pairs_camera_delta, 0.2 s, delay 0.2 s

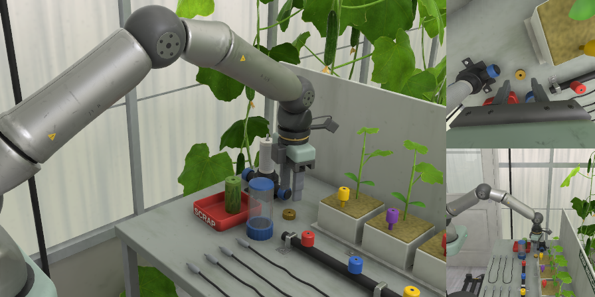R 150 92 1208, 1 91 41, 37 38 -85, 45. Base. Camera 653, 0 -91 -41

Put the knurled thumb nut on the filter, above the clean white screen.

position x=-1 y=+14 z=+6 rotation rx=-0.1 ry=+0.2 rz=-0.1 | base forward=+0 left=+0 turn_left=+0.0
